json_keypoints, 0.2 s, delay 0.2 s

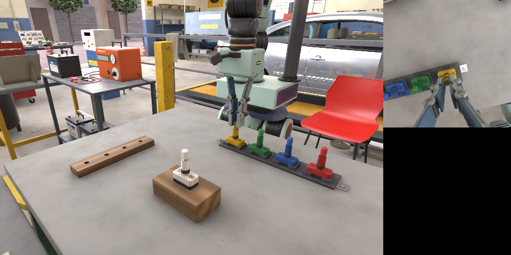R 393 189 966, 0 0 -100, 0 -100 0, 11. Base. Camera 917 512 1201, -67 -63 -39, -68 73 -1
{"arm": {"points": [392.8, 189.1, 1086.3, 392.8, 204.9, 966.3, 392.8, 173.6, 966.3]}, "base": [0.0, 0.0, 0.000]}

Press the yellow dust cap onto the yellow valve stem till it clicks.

{"arm": {"points": [393.0, 189.7, 1090.4, 392.7, 199.3, 970.4, 392.7, 179.3, 970.5]}}
